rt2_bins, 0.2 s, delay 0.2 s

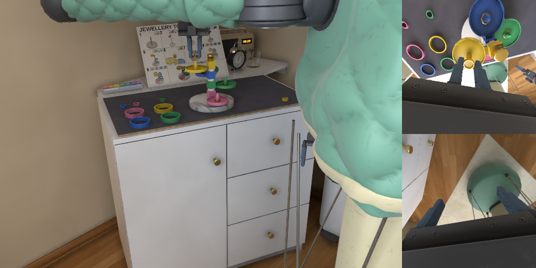R 442 -82 656, -14 10 -98, -56 -83 0, 110. L 731 321 1020, 0 0 -100, -30 -95 0, 22. Camera -634 472 1329, 90 -11 -42, -13 -99 -3

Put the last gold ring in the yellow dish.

0 128 128 128 128 128 128 0 128 128 127 128 128 128 217
